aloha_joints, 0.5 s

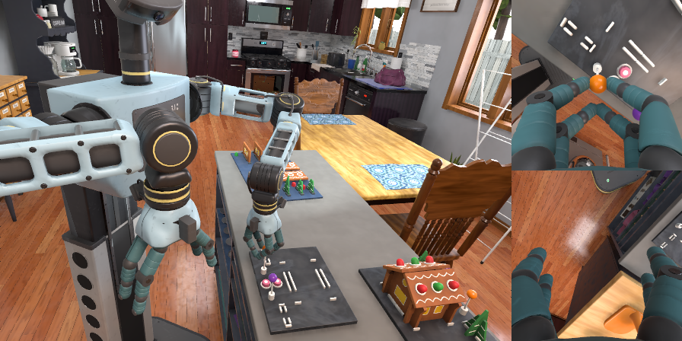R joints -14 101 30 135 -72 93 160, 332 -291 290, 0 0 -100, 36 93 0, 112, tips 19 -66 131, 19 66 131, -19 66 131, -19 -66 131. L joints 87 24 -106 110 -100 77 70, 380 41 102, 2 4 -100, 95 -31 1, 16, tips 19 17 130, 19 -14 130, -19 -5 130, -19 5 130. Torso joints 780. Base. Camera 557 -601 653, -29 86 -43, 93 35 8
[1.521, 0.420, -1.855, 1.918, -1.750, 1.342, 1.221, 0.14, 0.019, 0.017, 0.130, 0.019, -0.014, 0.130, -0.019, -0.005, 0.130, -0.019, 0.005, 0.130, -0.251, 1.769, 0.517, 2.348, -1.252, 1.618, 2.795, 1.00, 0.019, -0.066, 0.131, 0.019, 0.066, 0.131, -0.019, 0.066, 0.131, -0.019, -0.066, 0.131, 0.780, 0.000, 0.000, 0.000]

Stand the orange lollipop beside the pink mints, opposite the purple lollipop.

[1.506, 0.417, -1.867, 1.908, -1.767, 1.329, 1.220, 0.01, 0.019, 0.004, 0.126, 0.019, 0.005, 0.121, -0.019, 0.013, 0.119, -0.019, -0.014, 0.119, -0.251, 1.769, 0.517, 2.348, -1.251, 1.618, 2.795, 1.00, 0.019, -0.066, 0.131, 0.019, 0.066, 0.131, -0.019, 0.066, 0.131, -0.019, -0.066, 0.131, 0.780, 0.000, 0.000, 0.000]
